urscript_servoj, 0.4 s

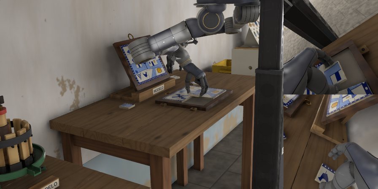R joints 51 73 -90 49 115 -73 -86, 557 -314 56, 0 1 -100, 25 97 1, 68, tips 15 5 125, 24 88 125, 7 88 125, -10 40 66, -21 39 59. L joints 31 67 -107 109 97 -84 -93, 222 72 55, 4 1 -100, 99 12 4, 49, tips 14 -14 124, 24 -78 125, 7 -78 125, -10 -43 56, -22 -42 51. Torso joints 637. Base. Camera -541 1540 522, 57 -77 -27, -81 -58 -5
servoj([0.8905, 1.2674, -1.5648, 0.8564, 2.0044, -1.2746, -1.4996]) # right
rq_move(74) # right
set_thumb([0.015, 0.005, 0.125]) # right
set_index([0.024, 0.088, 0.125]) # right
set_middle([0.007, 0.088, 0.125]) # right
set_ring([-0.010, 0.040, 0.066]) # right
set_little([-0.021, 0.039, 0.059]) # right
servoj([0.5369, 1.1698, -1.8650, 1.9097, 1.6948, -1.4670, -1.6254]) # left
rq_move(124) # left
set_thumb([0.014, -0.014, 0.124]) # left
set_index([0.024, -0.078, 0.125]) # left
set_middle([0.007, -0.078, 0.125]) # left
set_ring([-0.010, -0.043, 0.056]) # left
set_little([-0.022, -0.042, 0.051]) # left
set_torso([0.637])
set_base([0.000, 0.000, 0.0000])

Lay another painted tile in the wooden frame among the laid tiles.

servoj([0.8059, 1.2635, -1.5546, 0.6992, 2.0278, -1.2777, -1.5676]) # right
set_index([0.024, 0.089, 0.125]) # right
set_middle([0.006, 0.088, 0.125]) # right
servoj([0.4400, 1.1309, -1.8700, 1.8363, 1.7135, -1.4870, -1.7037]) # left
rq_move(164) # left
set_thumb([0.016, -0.041, 0.118]) # left
set_index([0.022, -0.064, 0.123]) # left
set_middle([0.006, -0.066, 0.122]) # left
set_ring([-0.010, -0.042, 0.056]) # left
set_little([-0.021, -0.041, 0.052]) # left
set_base([0.000, 0.000, 0.0001])
